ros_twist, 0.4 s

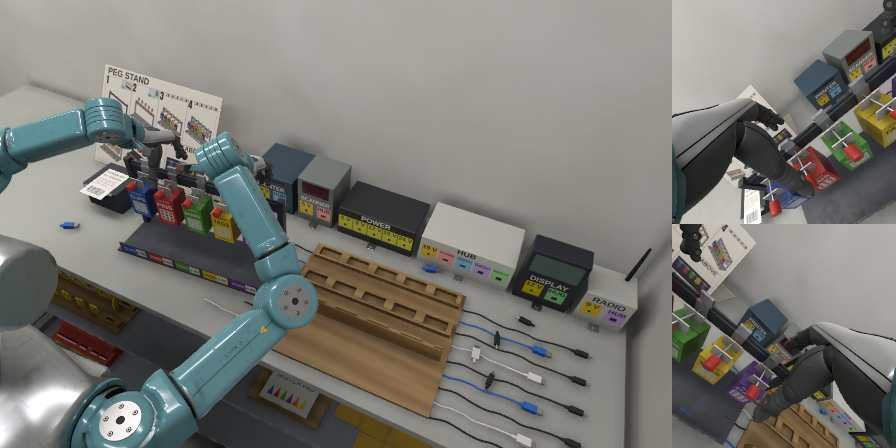R 621 -158 257, 5 0 -100, 100 2 5, 96, tips 15 -10 124, 21 104 124, 4 104 125. L 630 67 254, 4 -1 -100, -100 -1 -4, 96, tips 15 10 124, 21 -105 125, 4 -104 126. Base. Camera -59 -583 948, 68 23 -70, 36 -93 5

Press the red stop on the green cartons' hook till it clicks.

right_twist: {linear: {x: -0.207, y: -0.073, z: 0.067}, angular: {x: 0.00, y: 0.00, z: 0.00}}
right_gripper: {position: 0.096}
right_thumb: {thumb_x: 0.000, thumb_y: 0.000, thumb_z: 0.000}
right_index: {index_x: 0.000, index_y: 0.000, index_z: 0.000}
right_middle: {middle_x: 0.000, middle_y: 0.000, middle_z: 0.000}
left_twist: {linear: {x: 0.002, y: -0.137, z: 0.004}, angular: {x: 0.00, y: 0.00, z: 0.00}}
left_gripper: {position: 0.096}
left_thumb: {thumb_x: 0.000, thumb_y: 0.000, thumb_z: 0.000}
left_index: {index_x: 0.000, index_y: 0.000, index_z: 0.000}
left_middle: {middle_x: 0.000, middle_y: 0.000, middle_z: 0.000}
cmd_vel: {linear: {x: 0.000, y: 0.000}, angular: {z: 0.000}}
